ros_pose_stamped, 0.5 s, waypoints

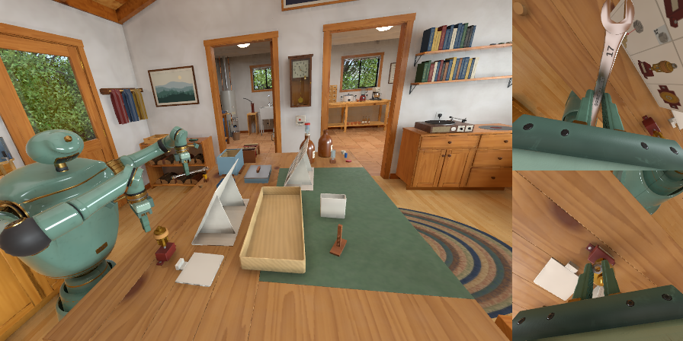R 483 -43 167, -1 -1 -100, -82 58 0, 16. L 443 366 230, 0 0 -100, 68 -73 0, 16. Base. Camera 1072 -623 630, -22 91 -36, 98 20 -8
right_pose: {position: {x: 0.4829, y: -0.0430, z: 0.1673}, orientation: {x: 0.459, y: -0.888, z: 0.001, w: 0.005}}
right_gripper: {position: 0.0158}
left_pose: {position: {x: 0.4426, y: 0.3660, z: 0.2298}, orientation: {x: -0.930, y: -0.368, z: -0.002, w: 0.000}}
left_gripper: {position: 0.0163}
base: {forward: 0.0000, left: 0.0000, turn_left: 0.000}

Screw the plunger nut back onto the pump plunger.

right_pose: {position: {x: 0.4992, y: -0.0181, z: 0.1937}, orientation: {x: 0.476, y: -0.879, z: 0.001, w: 0.000}}
right_gripper: {position: 0.0004}
left_pose: {position: {x: 0.4426, y: 0.3660, z: 0.2302}, orientation: {x: -0.930, y: -0.368, z: -0.003, w: 0.000}}
left_gripper: {position: 0.0000}
base: {forward: 0.0001, left: 0.0000, turn_left: 0.000}
